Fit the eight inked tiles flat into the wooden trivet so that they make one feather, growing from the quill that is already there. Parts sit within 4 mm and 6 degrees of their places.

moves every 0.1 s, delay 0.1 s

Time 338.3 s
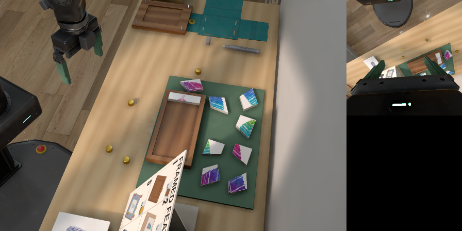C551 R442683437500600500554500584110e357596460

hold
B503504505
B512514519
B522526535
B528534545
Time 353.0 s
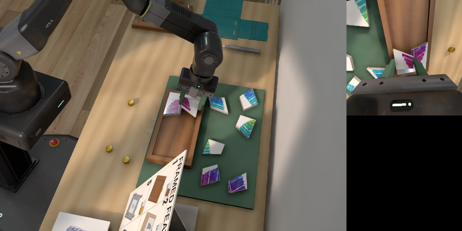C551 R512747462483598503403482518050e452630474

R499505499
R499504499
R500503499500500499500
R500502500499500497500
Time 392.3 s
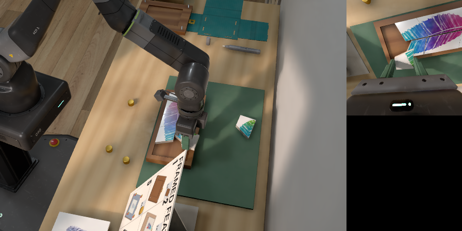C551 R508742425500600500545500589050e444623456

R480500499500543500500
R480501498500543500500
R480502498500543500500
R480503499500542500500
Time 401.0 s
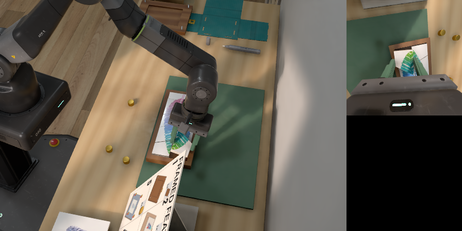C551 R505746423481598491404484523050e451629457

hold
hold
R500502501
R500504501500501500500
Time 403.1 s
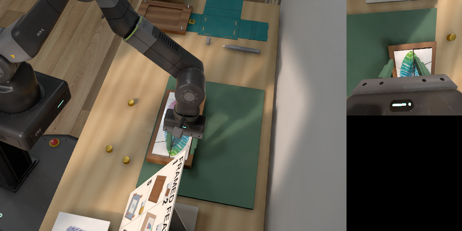C551 R505750423491599488402494519057e450628457

hold
R499497500
R499492500
R499484500
R501478499
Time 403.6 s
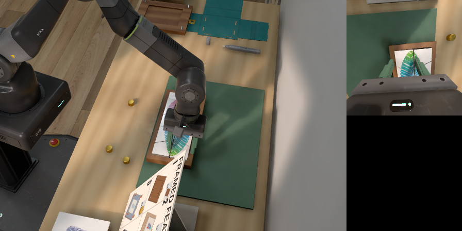C551 R505748423491599488402494519057e448626458

R505472496500500500512
R511467492
R519464487
R529462481
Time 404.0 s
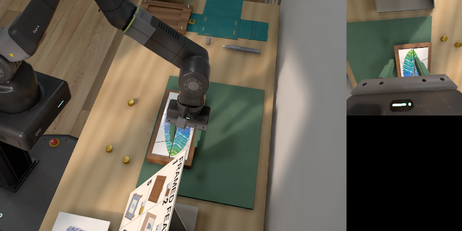C551 R509735420491599488402494519069e445624457

R533466478
R533474478
R528483481
R520491486
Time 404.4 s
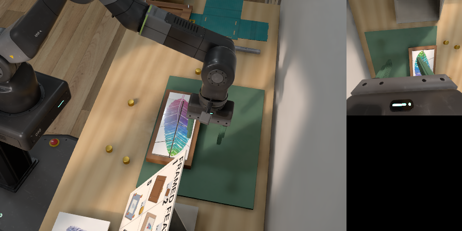C551 R523722411491599488402493520069e451630453

R511496492
R504498496
R500499499
hold
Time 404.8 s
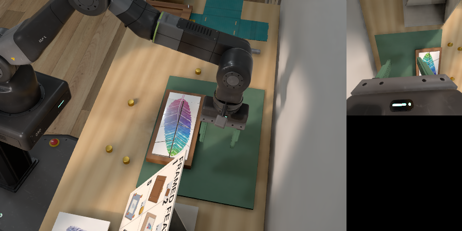C551 R528721408491599488402493520069e453633452

hold
hold
hold
hold
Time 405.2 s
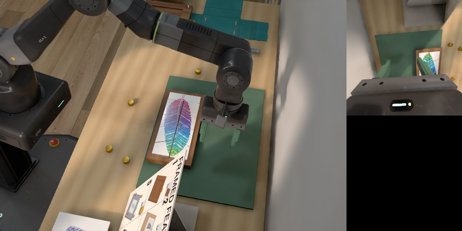C551 R528721408491599488402493519069e453633452

hold
hold
hold
hold
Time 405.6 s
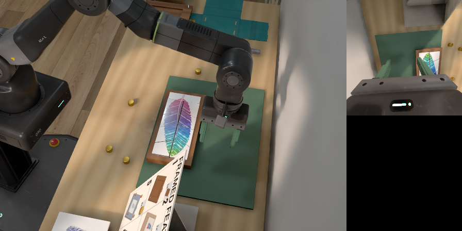C551 R528721408491599488402493519069e453633452

done
